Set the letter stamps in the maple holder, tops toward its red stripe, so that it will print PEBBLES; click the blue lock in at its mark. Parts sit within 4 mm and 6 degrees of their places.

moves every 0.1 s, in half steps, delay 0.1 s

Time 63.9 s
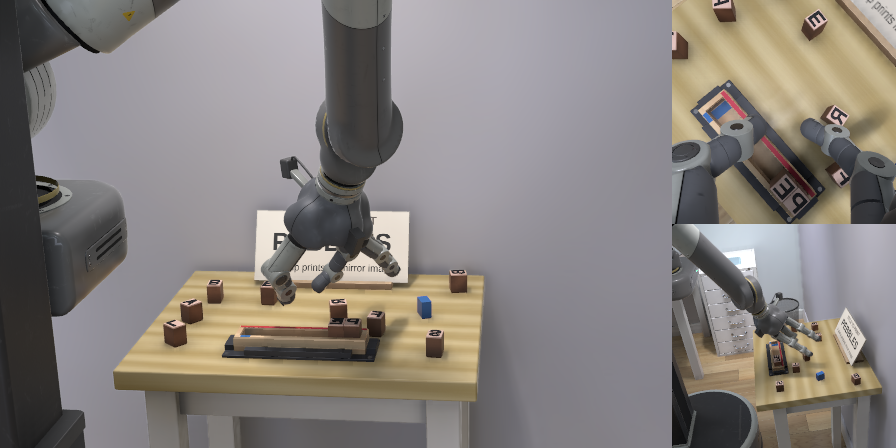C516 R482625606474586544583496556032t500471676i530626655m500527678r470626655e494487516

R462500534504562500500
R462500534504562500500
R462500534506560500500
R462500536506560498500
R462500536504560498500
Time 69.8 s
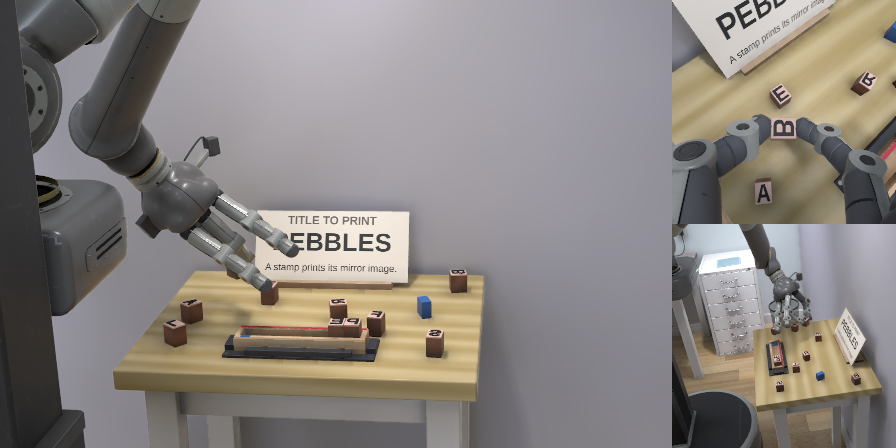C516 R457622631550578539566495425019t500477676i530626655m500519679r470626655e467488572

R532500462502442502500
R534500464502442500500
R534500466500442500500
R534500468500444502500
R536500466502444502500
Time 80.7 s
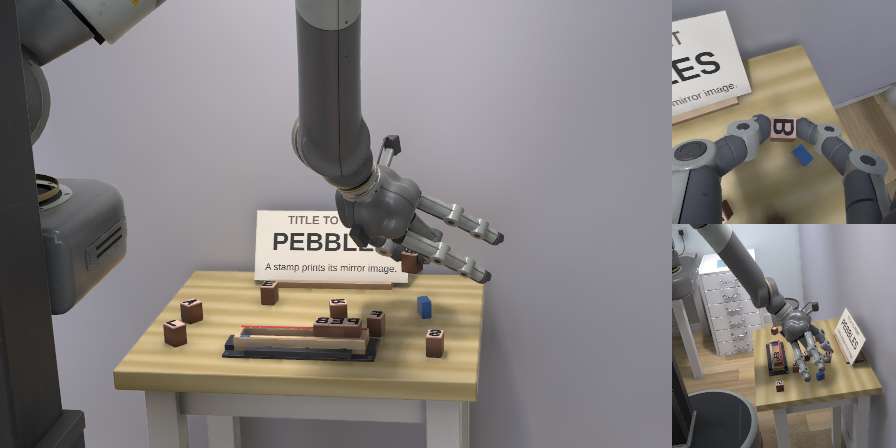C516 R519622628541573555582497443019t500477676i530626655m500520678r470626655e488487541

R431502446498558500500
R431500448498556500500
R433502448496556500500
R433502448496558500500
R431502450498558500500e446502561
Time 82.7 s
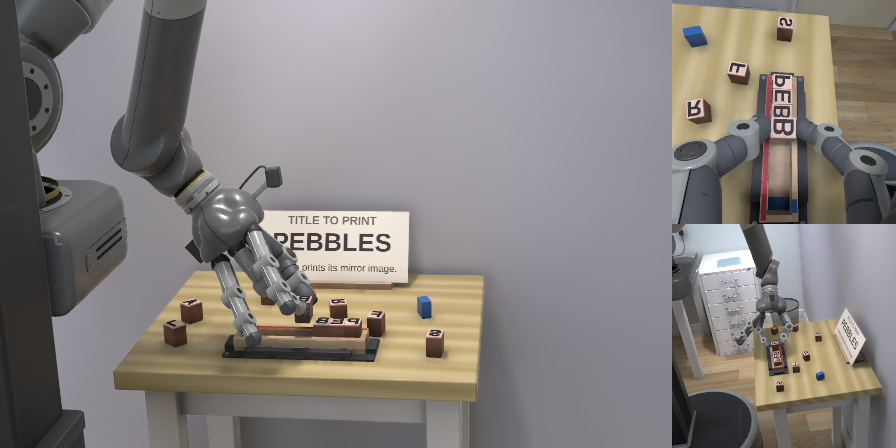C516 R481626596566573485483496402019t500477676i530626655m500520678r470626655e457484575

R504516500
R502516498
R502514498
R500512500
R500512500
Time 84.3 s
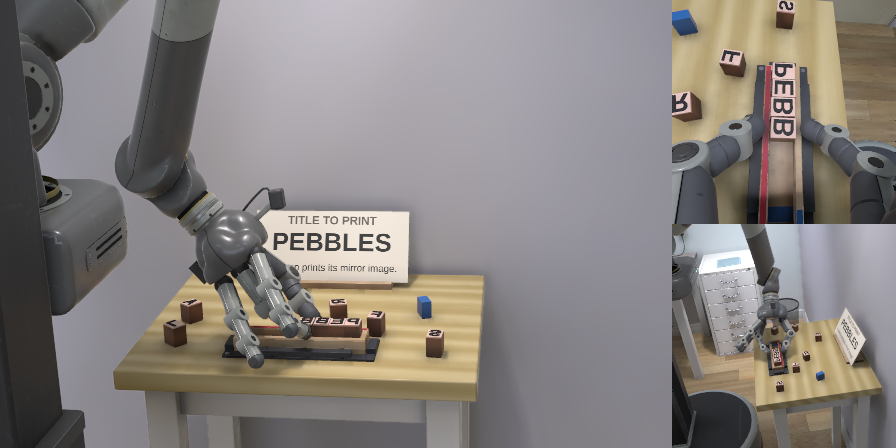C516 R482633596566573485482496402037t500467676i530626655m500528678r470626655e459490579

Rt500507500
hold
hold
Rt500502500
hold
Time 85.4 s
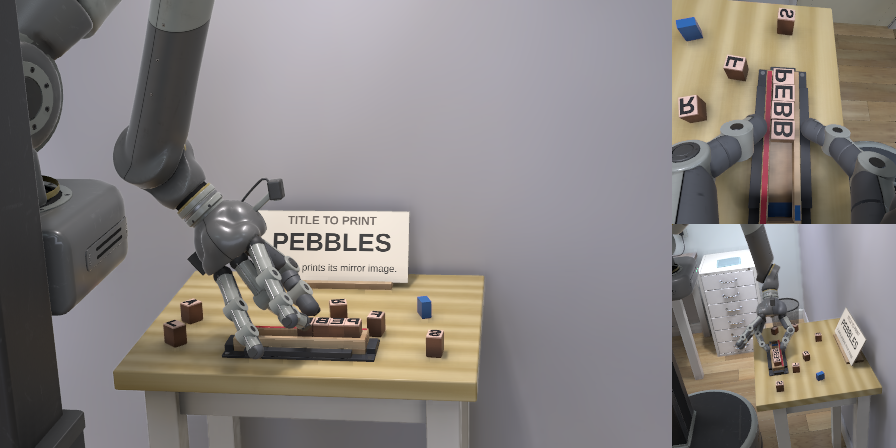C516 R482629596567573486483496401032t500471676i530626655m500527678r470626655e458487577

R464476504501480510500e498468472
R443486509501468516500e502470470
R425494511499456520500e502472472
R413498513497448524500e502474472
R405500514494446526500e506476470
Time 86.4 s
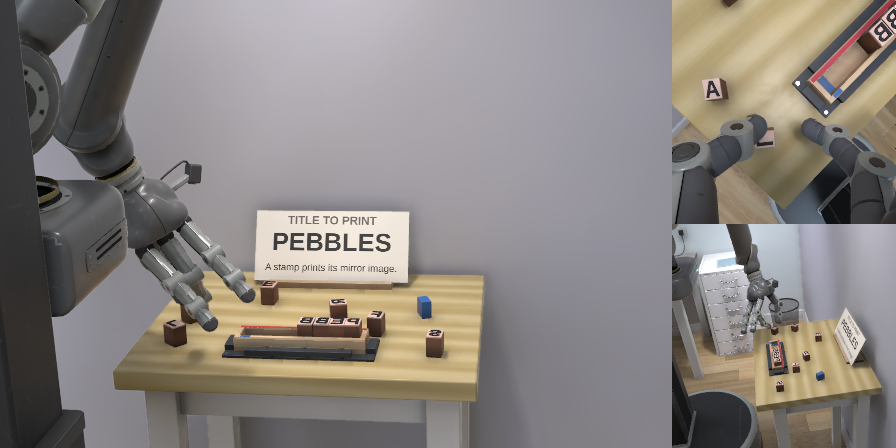C516 R441626603533593519561494421032t500471676i530626655m500527678r470626655e459476566

R478508507498488508500
R490504501500494504500
hold
hold
hold
R500508500
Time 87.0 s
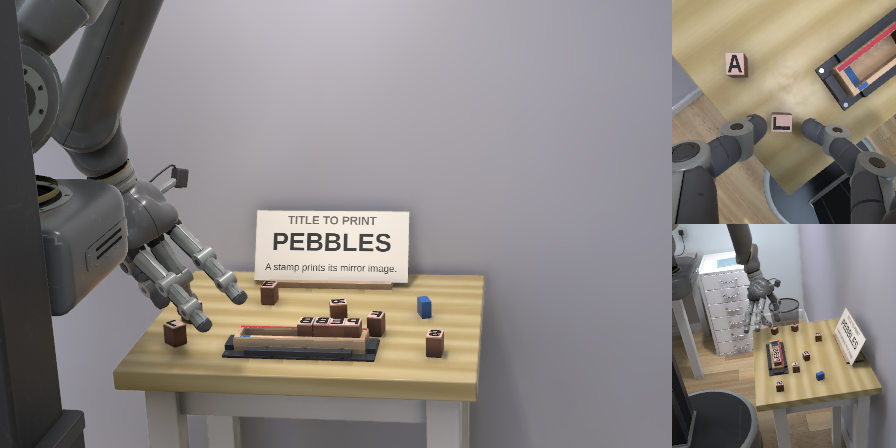C516 R438628604529594519566495425032t500471676i530626655m500527678r470626655e460477566

R500514500
R500520500
R500524500
R500524498
R500520498
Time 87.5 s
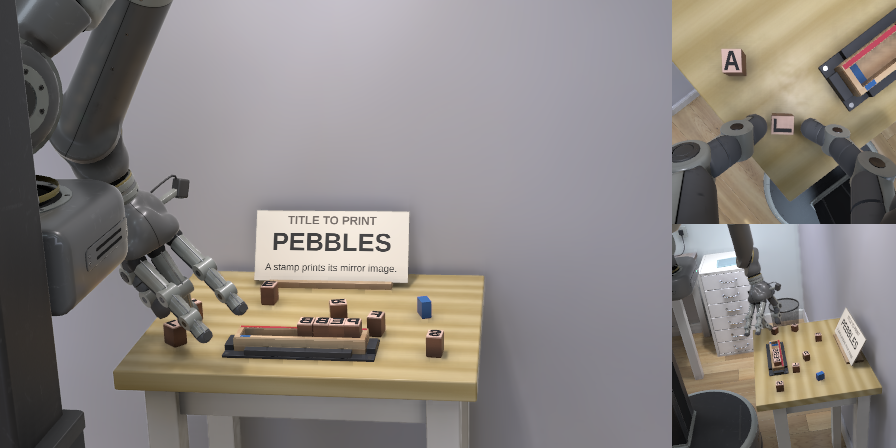C516 R438632604529594519566495425032t500471676i530626655m500527678r470626655e461481569

R498516500
R500510500
hold
hold
R500500500
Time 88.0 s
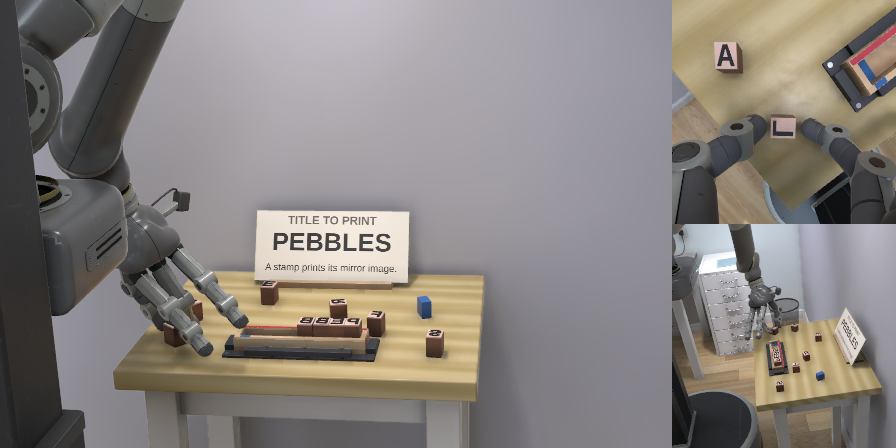C516 R438636603529594519566495425032t500471676i530626655m500527678r470626655e463484572

hold
Rt500506500m500492500
hold
Rm500493500
hold
Rt500503500m500495499
Rt500505499m500493499
Rt500506499m500492498
Rt500507498m500490497
Rt500507498m500489496
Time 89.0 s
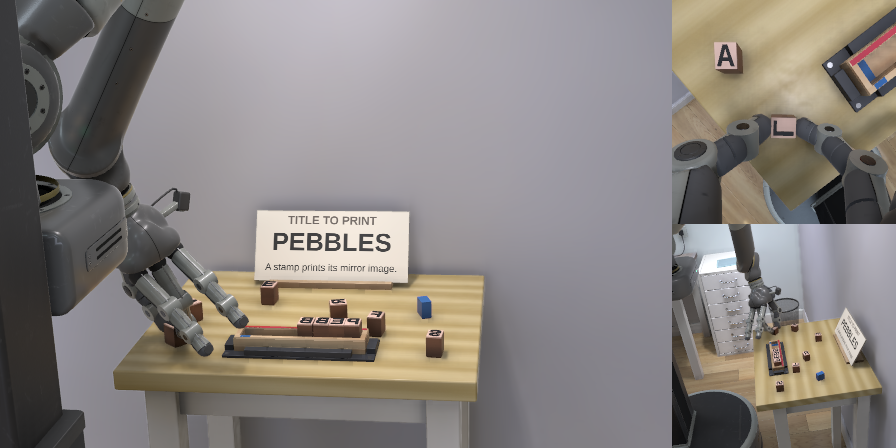C516 R438636603529594519566495425020t500477676i530626655m500520679r470626655e462484572

Rt500508497m500488495
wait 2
R502492500
R504480500500496500500e501482482
R508468496500484500500e506468464
R516460495500472500500e507456446
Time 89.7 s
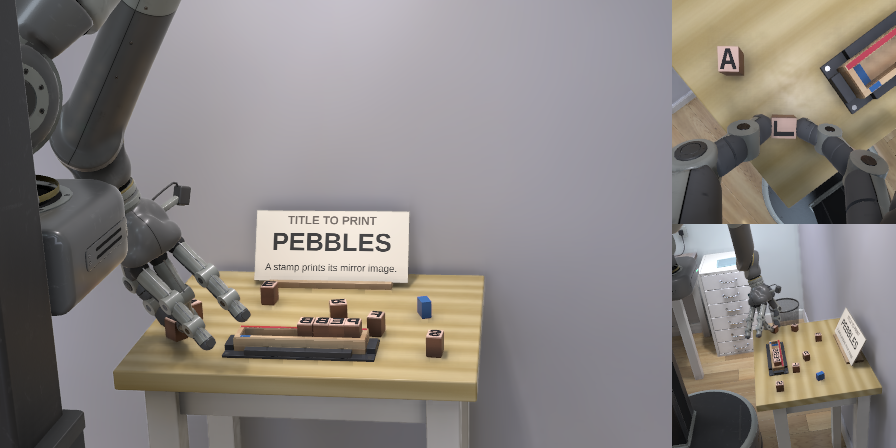C516 R438633604528594520568495427019t500477676i530626655m500520678r470626655e462482570

R528456494500458500500e512450429
R537458492500448500500e517450415
R541468490500440500500e521460415
R543482489500438500500e523472423
R545492491500436502500e524482433
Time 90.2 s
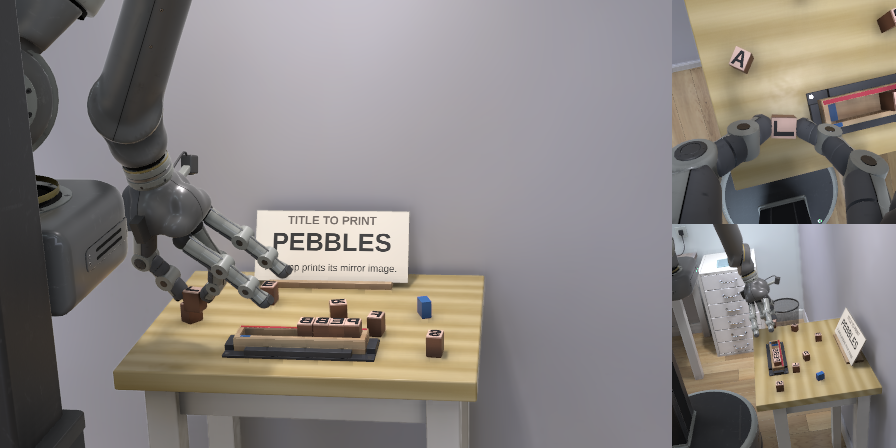C516 R448622601515594532596495471019t500477676i530626655m500520678r470626655e467469547

R543498491500436502500e521490443
R543500493500436500500e513492457
R544500495500436500500e506494470
R544498495500436500500
R542500495500438500500
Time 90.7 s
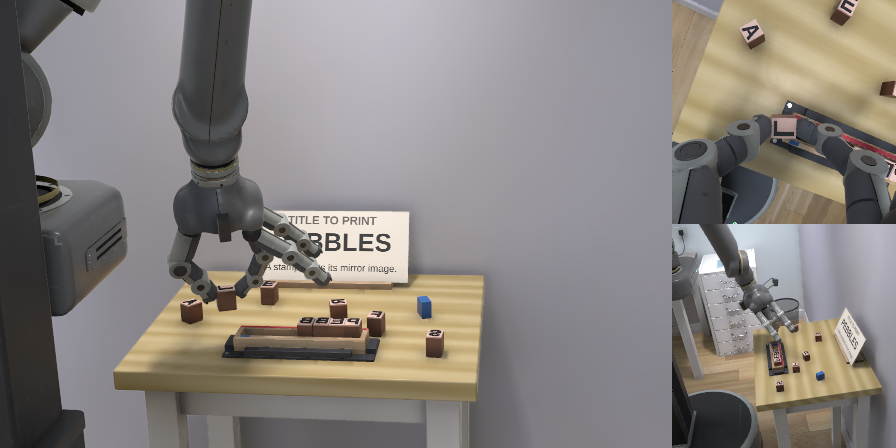C516 R460622600493594534595495532019t500477676i530626655m500520678r470626655e470466537

R540500494500438500500
R540500494500436500500
R543500493500436500500
R542500495498438500500
R542502497498440500500
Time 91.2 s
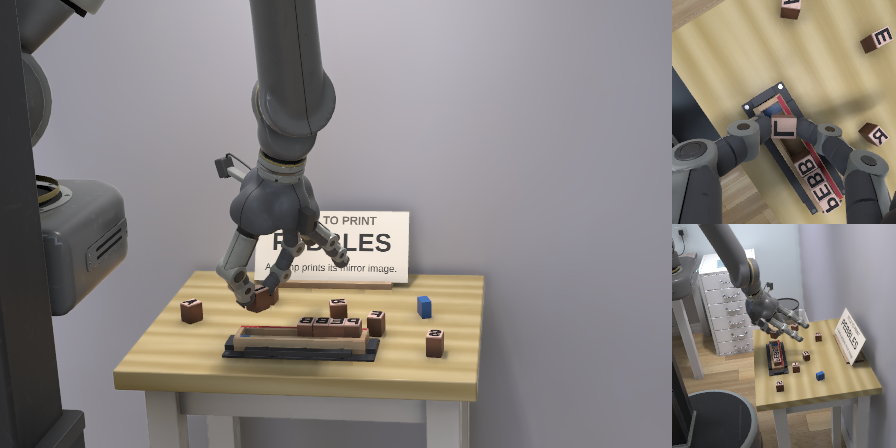C516 R471622597475594524559495581019t500477676i530626655m500520678r470626655e473469537

R538504496500440500500
R534506496500448500500
R526508498500460500500
R514508499500474500500
R508506500498486500500
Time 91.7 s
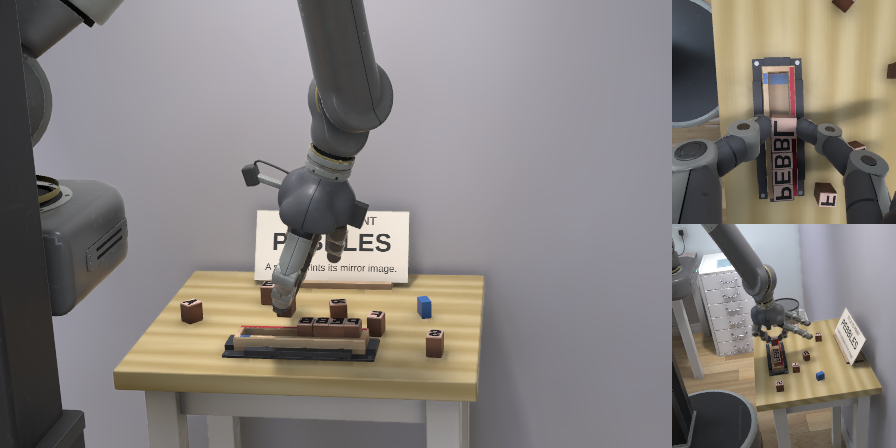C516 R479623596467594512520495598019t500477676i530626655m500520678r470626655e479475539

hold
hold
hold
hold
R500504500
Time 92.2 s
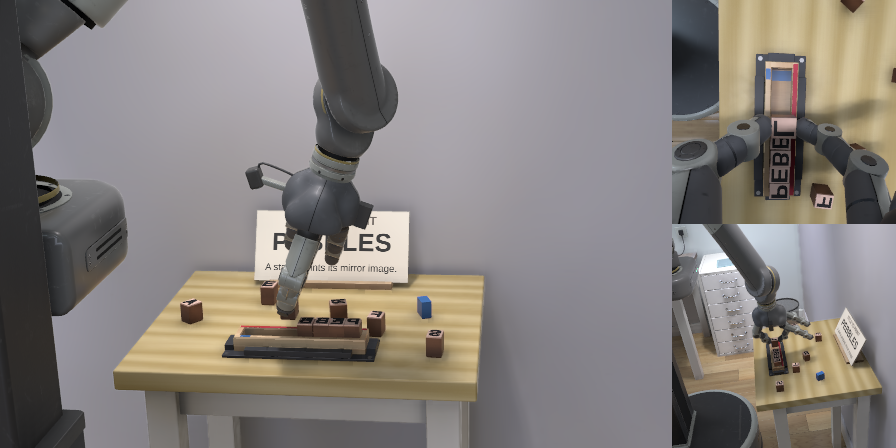C516 R479624596467594510517496599019t500477676i530626655m500520678r470626655e479476540

R500510498500498500500
R500514498
R500516500
R502516500
R502514500
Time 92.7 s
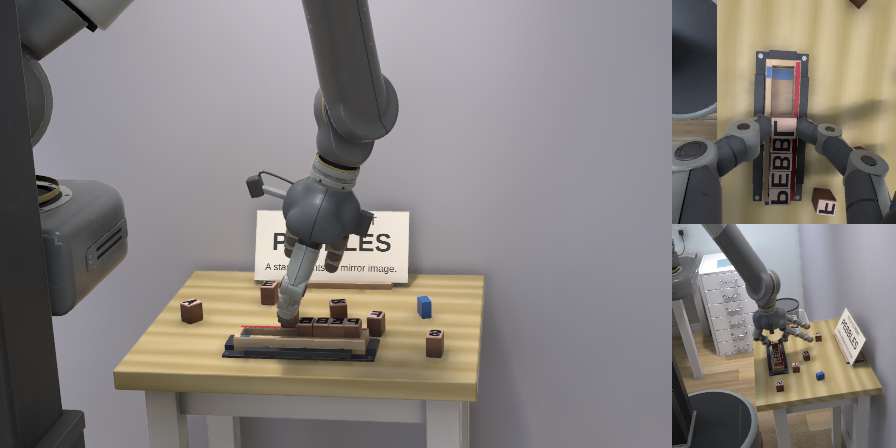C516 R479627596467594509516496599019t500477676i530626655m500520678r470626655e481478541

R502512500
R500512500
R500512500
R500512500
R500510500
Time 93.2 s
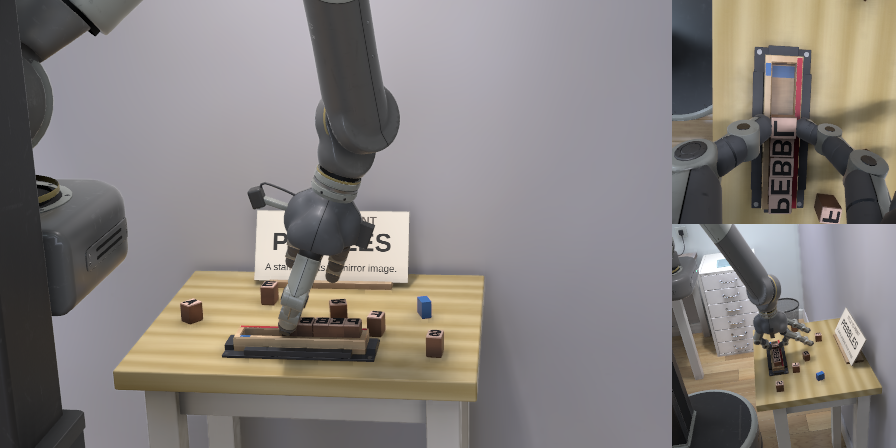C516 R479631596467594509516496599019t500477676i530626655m500520678r470626655e483481543

R500508500
hold
hold
Rt500500499m500498500
Rm500497500
Rt500493500m500506500
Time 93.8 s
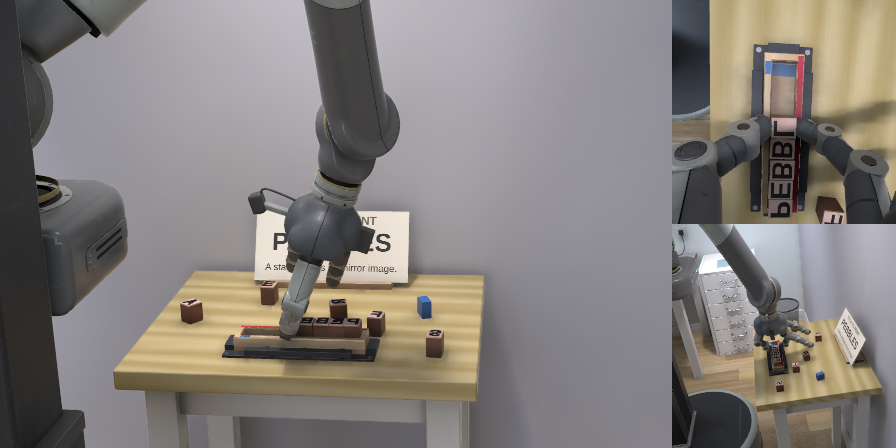C516 R480632596467594510516496599020t500477676i530626655m500520678r470626655e483482543

Rt500489500m500509499
Rt500486500m500508498
Rt500496500m500505499
Rt500503500m500500501
Rt500506500m500498501
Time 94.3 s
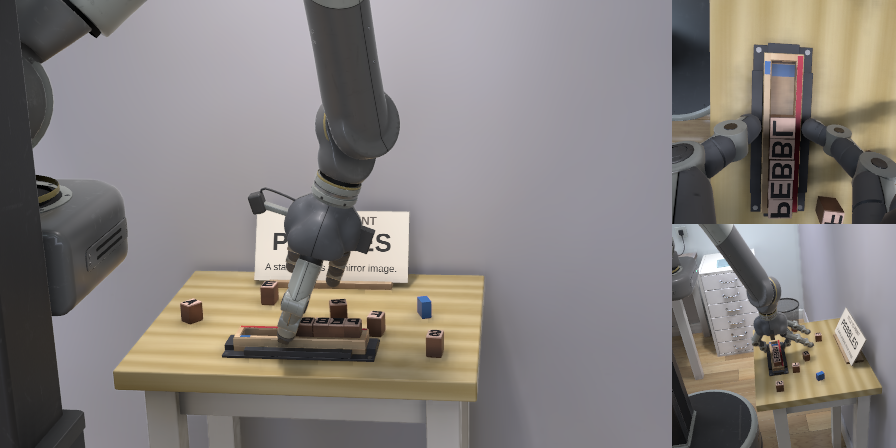C516 R479632596467594510516496599040t500465676i530626655m500528677r470626655e483482543

Rt500505500
hold
hold
hold
R500494500
R500484500
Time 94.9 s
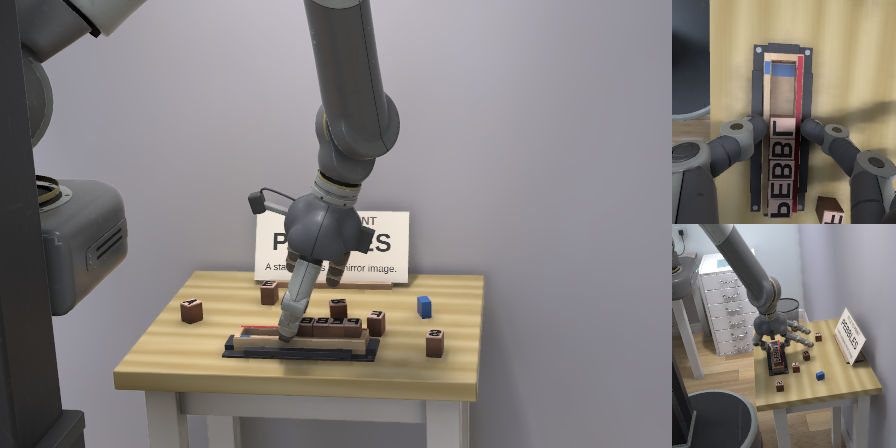C516 R479632596467594510516496599032t500471676i530626655m500527678r470626655e483482543

R500474500502502500500
R500470500502504500500
R498472504500512502500
R497480512500524504500
R495490518500538504500
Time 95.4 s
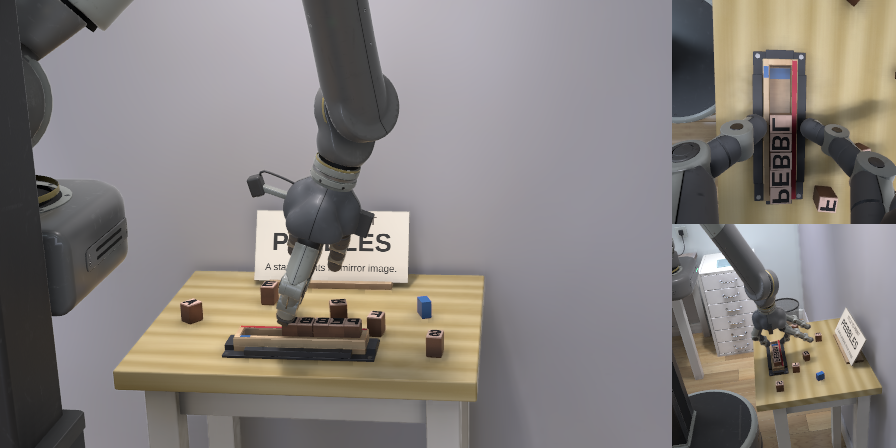C516 R479626597467594512520495598032t500471676i530626655m500527678r470626655e481478540

R495496522502550504500
R493500524504558504500
R490500525504564506500
R490500527506564506500
R490500527506564504500
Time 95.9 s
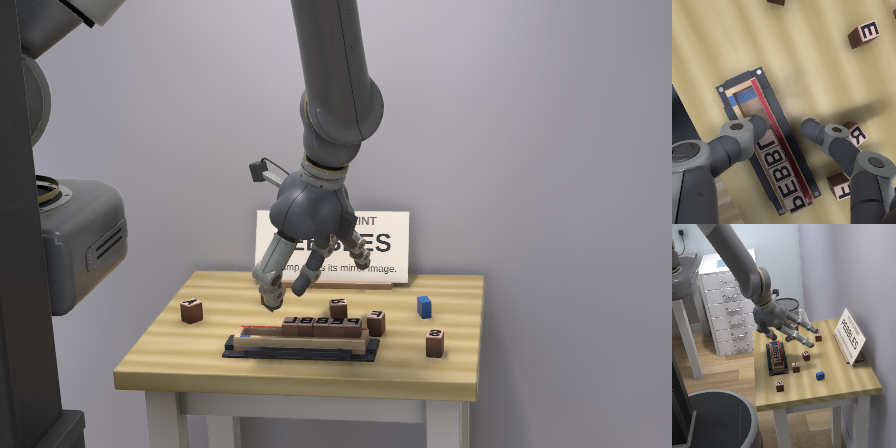C516 R478625603473592528564496576032t500471676i530626655m500527678r470626655e480475538

R490500527506564502500
R488500527508564502500
R486502527508562502500
R488500527508562500500
R488500529508564500500
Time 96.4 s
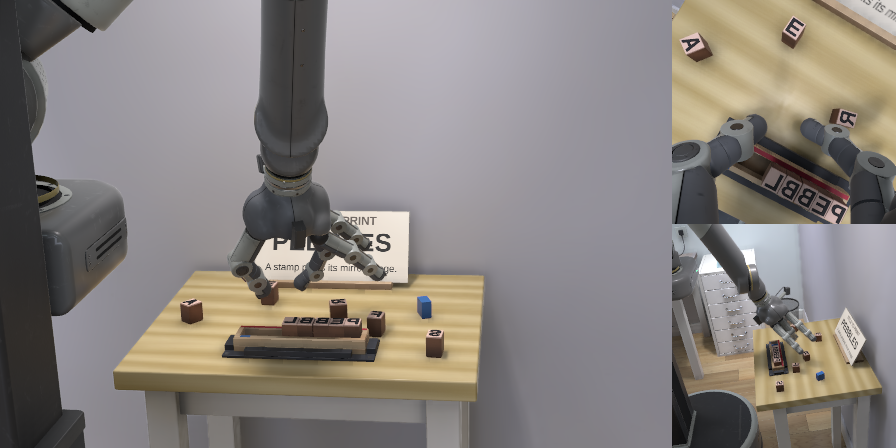C516 R475625611493589544597496525032t500471676i530626655m500527678r470626655e484477531

R488500531508564500500
R488500533508564498500
R486500535506564496500
R486500535506562496500
R486500535506562494500
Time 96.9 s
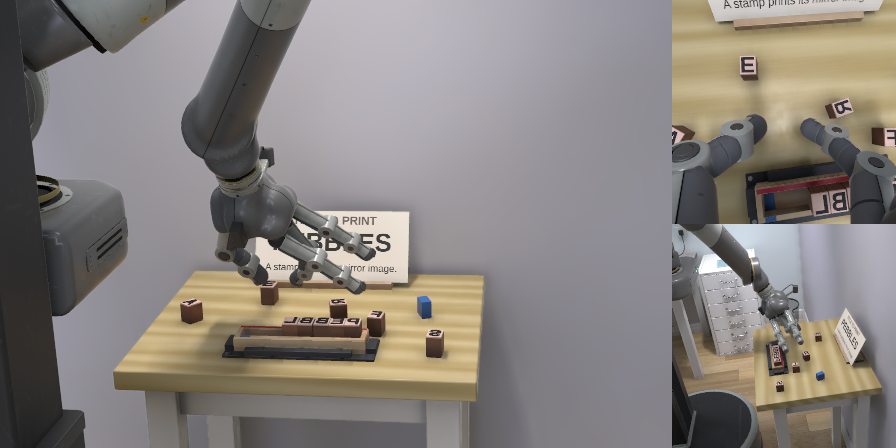C516 R473625620521586546593496464032t500471676i530626655m500527678r470626655e492489534

R486502535506564494500e466522604
R488502537504564494500e454518605
R490500539504564492500e442516605
R490500539502564492500e434516602
R488500539502564492500e430518596
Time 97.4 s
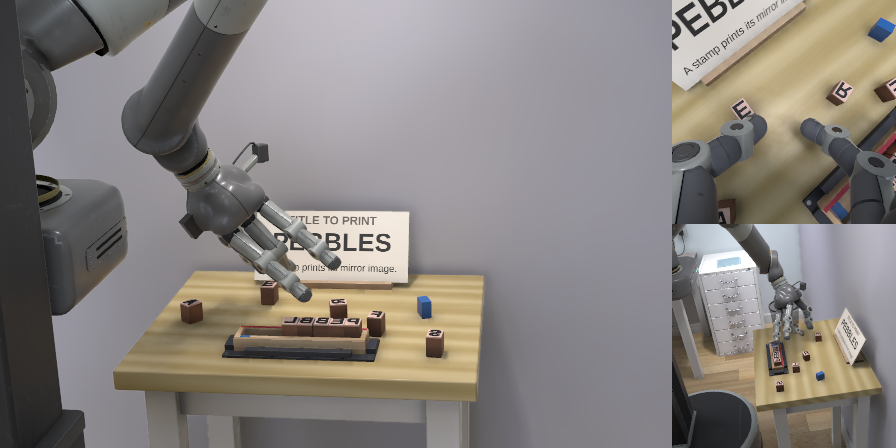C516 R470625628548583528555496417032t500471676i530626655m500527678r470626655e482495560

R489500541502564492500e429522588
R490504539500562492500e431532580
R490506539500560492500e436536570
R492510534500552494500e444538559
R494512526498542496500e457536545
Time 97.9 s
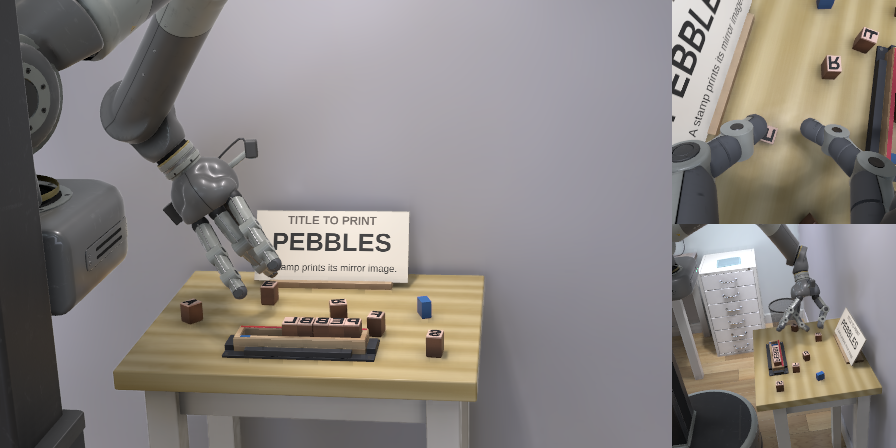C516 R468626638561579496498496400032t500471676i530626655m500527678r470626655e465502583

R497510516498526496500e474528528
R500508508500512498500
hold
R500500500500502500500
R500500502
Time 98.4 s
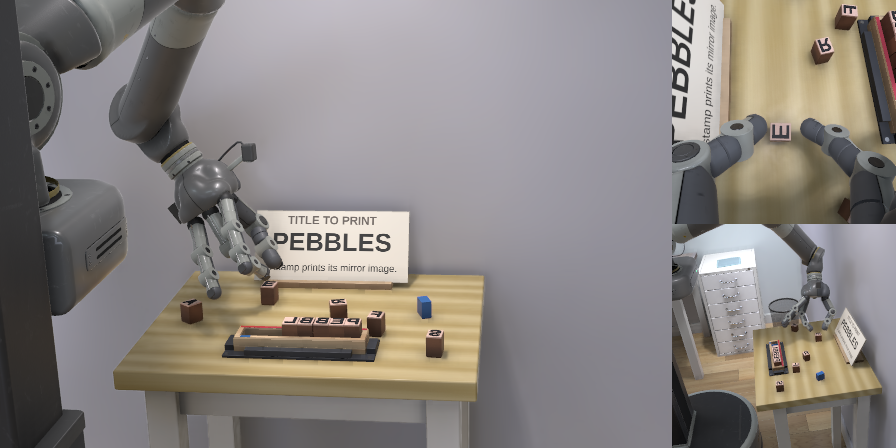C516 R467628641560577481475496403032t500471676i530626655m500527678r470626655e459508590

hold
hold
R500506500
R500514502
R500520502
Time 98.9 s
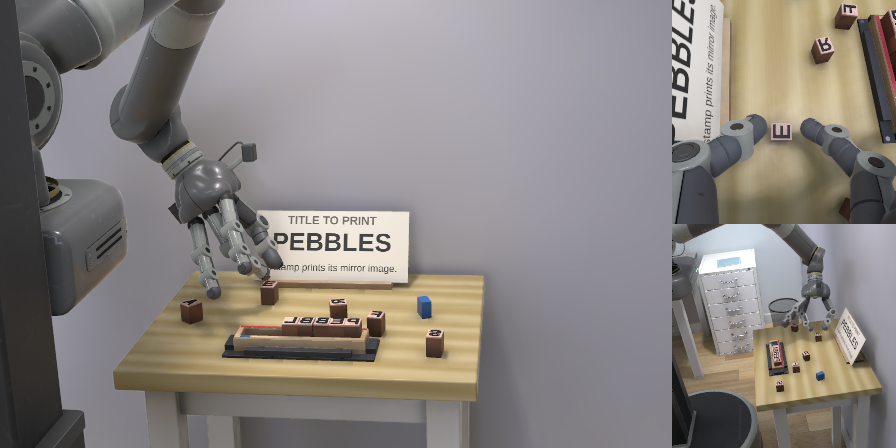C516 R467629642560577481475495403032t500471676i530626655m500527678r470626655e458509590

R500522502
R500524500
R500522500
R500516500
R500510500
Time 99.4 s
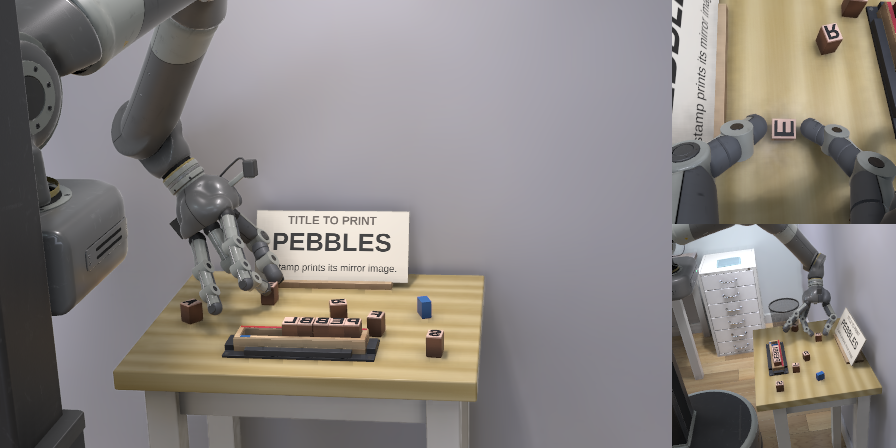C516 R467635642560577480475495403032t500471676i530626655m500527678r470626655e458513592

R500506500
hold
hold
hold
Rt500506500m500492500
hold
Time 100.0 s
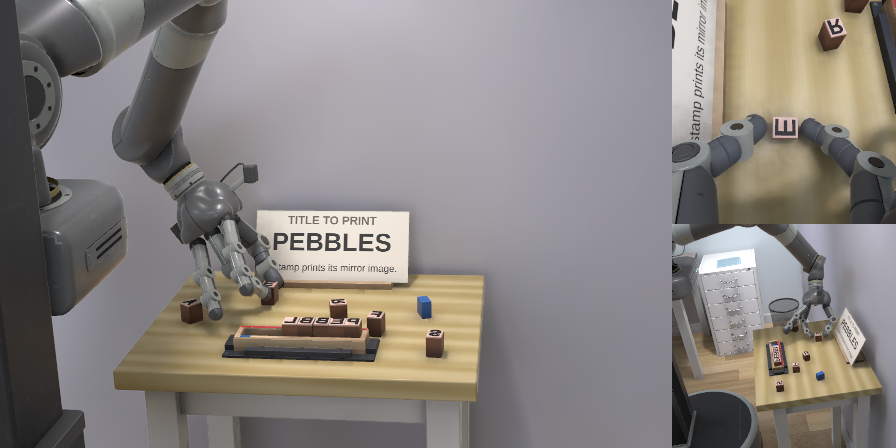C516 R467636642560577481475496403030t500472676i530626655m500525678r470626655e458514592

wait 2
Rt500504500m500495499
Rt500505499m500493498
Rt500506499m500492497
Rt500507498m500490497
Rt500507498m500489496
Rt500508497m500488495
hold
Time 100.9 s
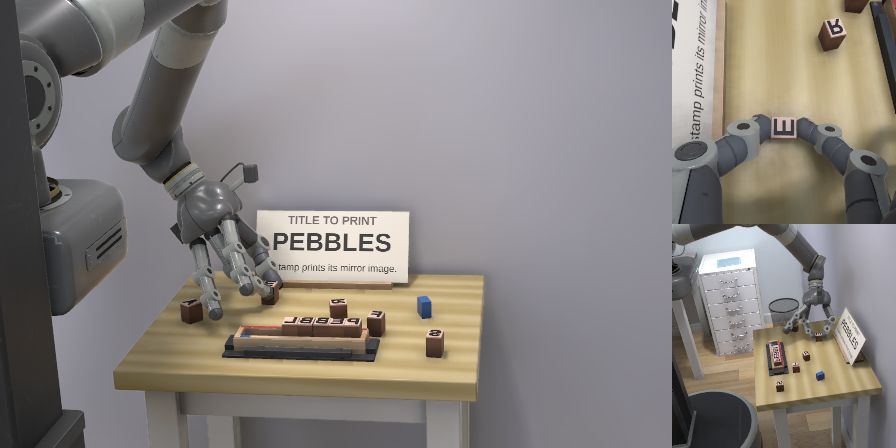C516 R467636642560577481475496403020t500477676i530626655m500520679r470626655e458514592

hold
R500490498500498500500
R500480496500494500500e509484491
R501468490500484500500e515470481
R501458484500474500500e518450469
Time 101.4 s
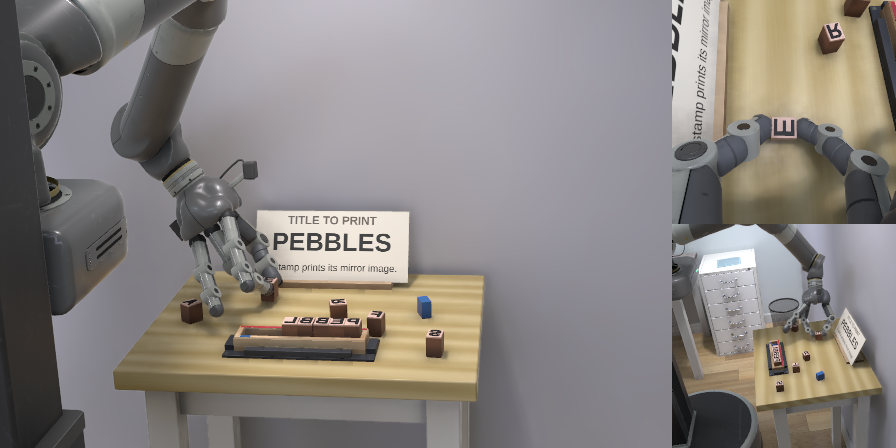C516 R467633642561577483478496402019t500477676i530626655m500520678r470626655e459510590

R501454476500460500500e527440456
R502458468500448500500e537438444
R506470464500442500500e544446439
R506482462500438500500e550456433
R506492462500438500500e554468429
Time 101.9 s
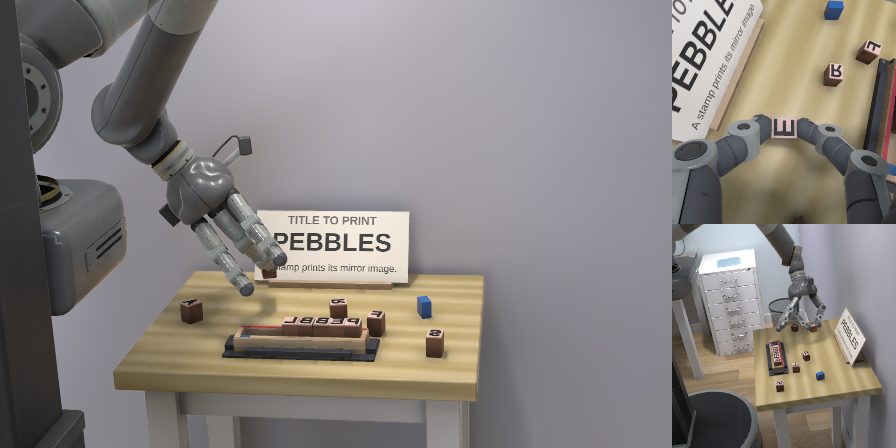C516 R468623635563577508518496402019t500477676i530626655m500520678r470626655e467497578

R506496462500438500500e559478425
R508500464500438500500e563484418
R508502464500438502500
R508500464500436502500
R510498467502436500500
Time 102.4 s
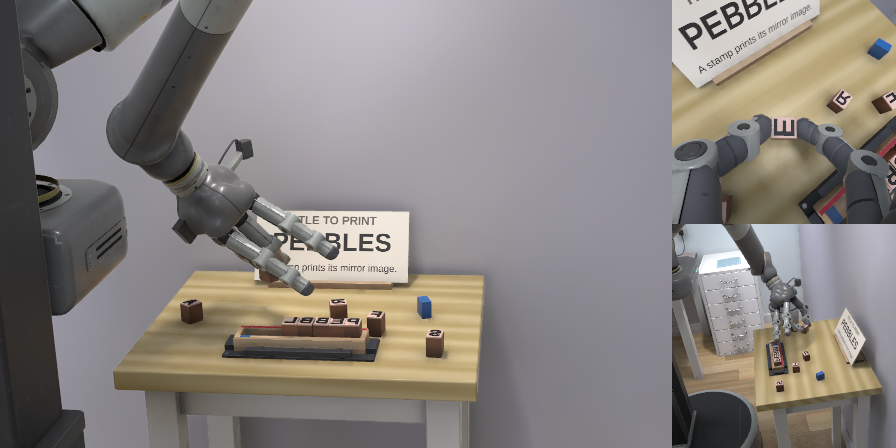C516 R469622625544578545575495434019t500477676i530626655m500520678r470626655e485490551

R512500467502436502500e549494383
R512500469502436502500
R514500469502436500500
R512500469500436500500
R514500469500436502500
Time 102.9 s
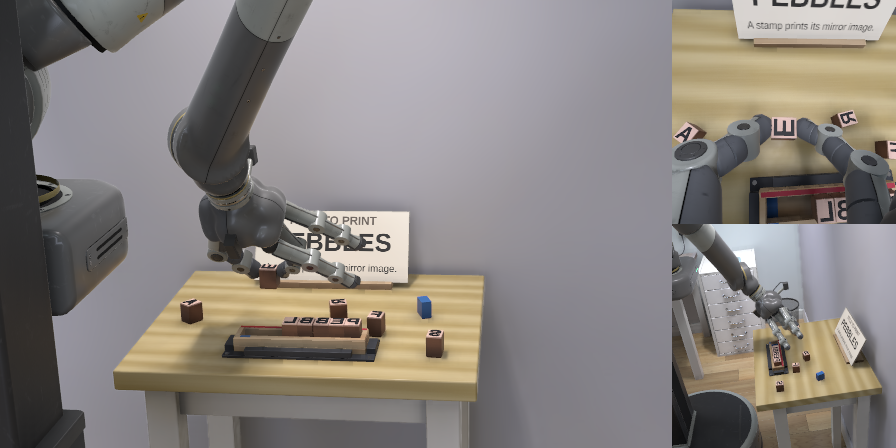C516 R470622617514577562598495483019t500477676i530626655m500520678r470626655e493488528

R516500471500436502500
R516502471500438502500
R516502473500436502500
R516502475500436502500
R518500475500436502500
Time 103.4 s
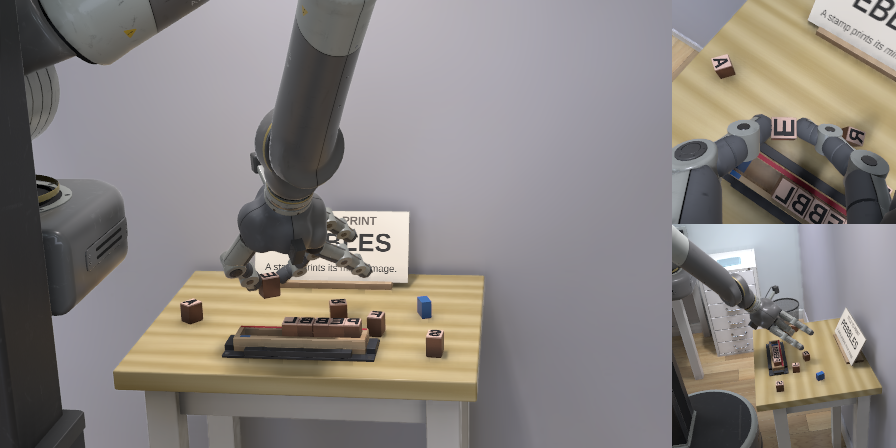C516 R471622609476578558590496543019t500477676i530626655m500520678r470626655e498494505

R515500477500438502500
R513502477500438502500
R511502479500438500500
R509504483500440500500
R507506486498448502500
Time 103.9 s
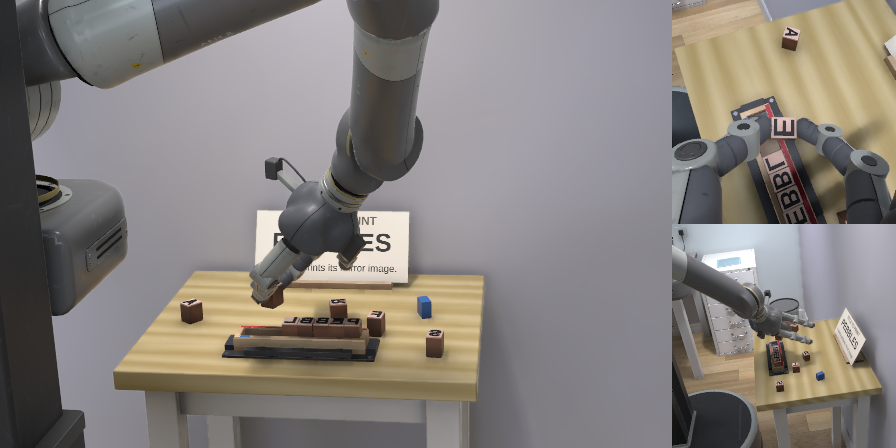C516 R474622600447577535550495587019t500477676i530626655m500520678r470626655e504506500

R507508488498458502500
R504508494500474500500
R502506498500486500500
R502502500498494500500
hold
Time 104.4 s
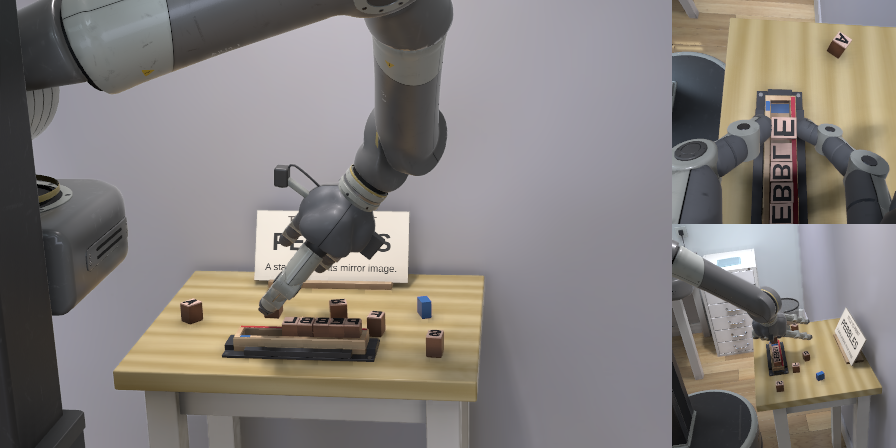C516 R475624596438577514518496598019t500477676i530626655m500520678r470626655e506511509

hold
hold
R500506500
R500512500
R500514500
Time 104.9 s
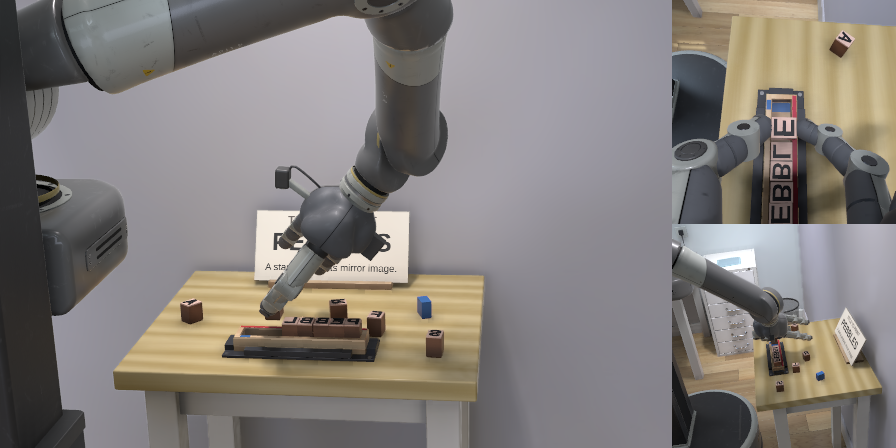C516 R475625597438577514517496598019t500477676i530626655m500520678r470626655e506511510

R502514500
R502516500
R502516500
R500514500
R500512500
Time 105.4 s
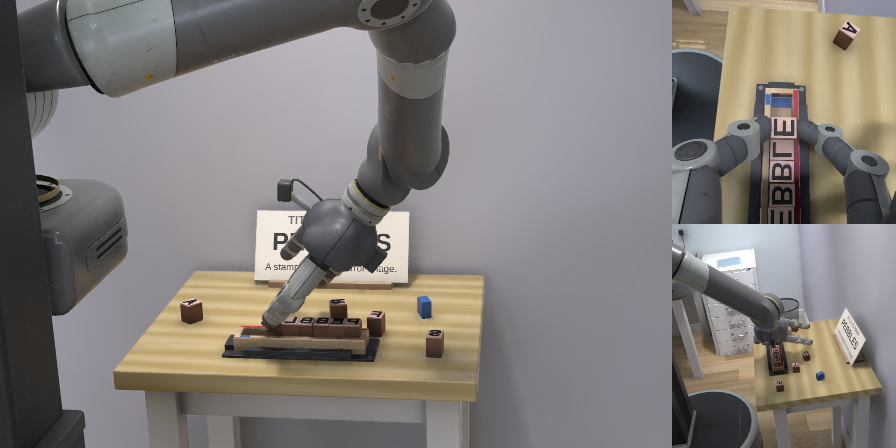C516 R475629597438577514518496598019t500477676i530626655m500520678r470626655e507514511

R500512500
R500512500
R500510500
R500508500
hold
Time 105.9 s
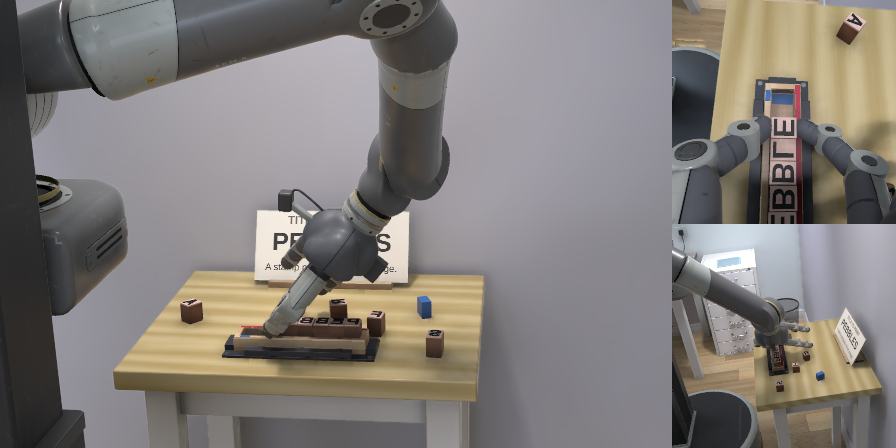C516 R475633597438577514517496598019t500477676i530626655m500520678r470626655e507516512

hold
R500500500t500500499m500498500
Rm500497500
Rt500493500m500506500
Rt500489500m500510500
Rt500487500m500509499
Rt500496500
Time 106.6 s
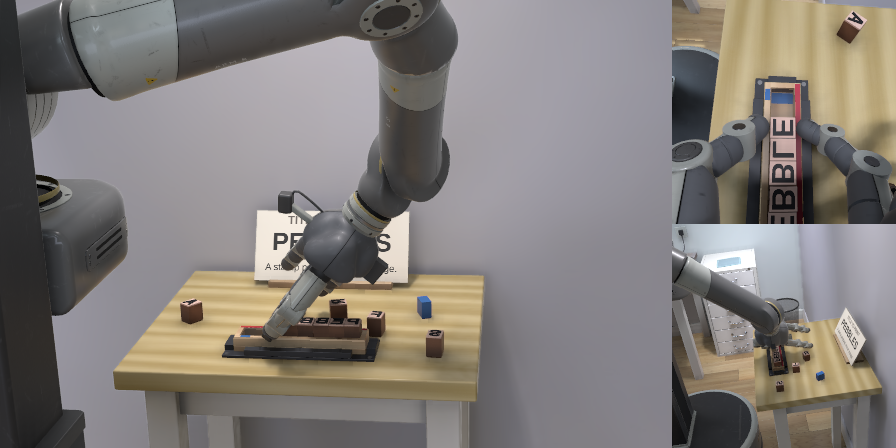C516 R475633597438577514518496598030t500471676i530626655m500524678r470626655e507516512

Rt500503500m500499500
Rt500506500
hold
hold
hold
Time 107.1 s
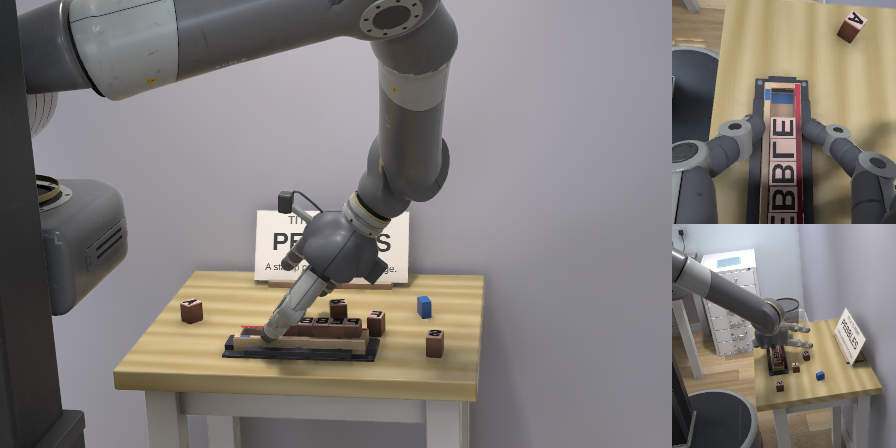C516 R475633597438577514518496598034t500470676i530626655m500527678r470626655e507516512

hold
R498492500
R500484500
R500474500
R500470500500504500500
R506472498500512500500
